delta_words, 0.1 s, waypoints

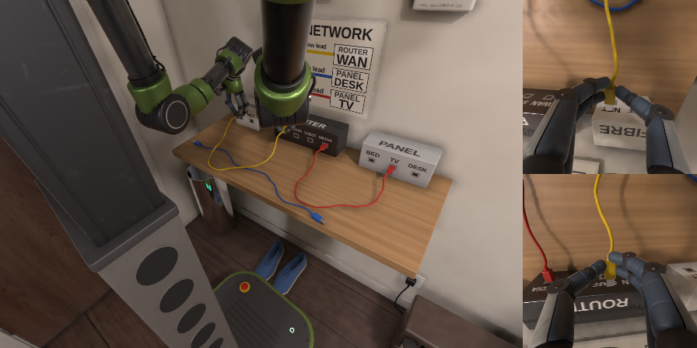R 33 491 805, -9 99 5, -83 -11 55, 6, tips 0 -13 143, 12 6 145, -12 14 146. L -135 491 937, 7 99 -7, -73 10 67, 8, tips 0 15 144, 12 -8 146, -12 -13 146. Base. Camera 1419, -6 65 75, 100 9 0

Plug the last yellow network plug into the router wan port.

R down 46 cw 1 close 6t500510496i500494497m500490496 L down 45 away 1 tipaway 0 close 8t500488496i500510496m500510496 B500500500
